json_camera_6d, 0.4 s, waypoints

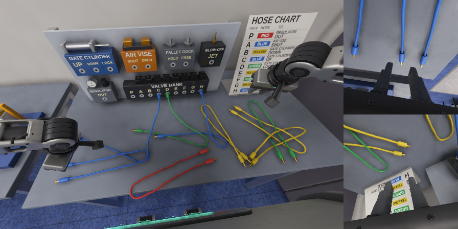R 327 -91 496, 11 15 98, -98 -17 14, 30. L -365 156 446, -50 54 68, 0 79 -62, 31. Base. Head -7 52. Camera 513, 0 -62 -79
{"right": {"position": [0.327, -0.091, 0.496], "rotation": [-0.190, 0.974, -0.126, -0.975, -0.172, 0.138], "gripper": 0.030}, "left": {"position": [-0.365, 0.156, 0.446], "rotation": [0.866, 0.306, 0.395, 0.005, 0.786, -0.618], "gripper": 0.031}, "base": [0.000, 0.000, 0.000], "head": [-0.122, 0.907]}

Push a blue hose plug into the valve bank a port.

{"right": {"position": [0.326, -0.091, 0.496], "rotation": [-0.190, 0.974, -0.126, -0.975, -0.173, 0.138], "gripper": 0.030}, "left": {"position": [-0.387, 0.183, 0.481], "rotation": [0.863, 0.308, 0.400, 0.005, 0.787, -0.617], "gripper": 0.033}, "base": [0.000, 0.000, 0.000], "head": [-0.123, 0.904]}
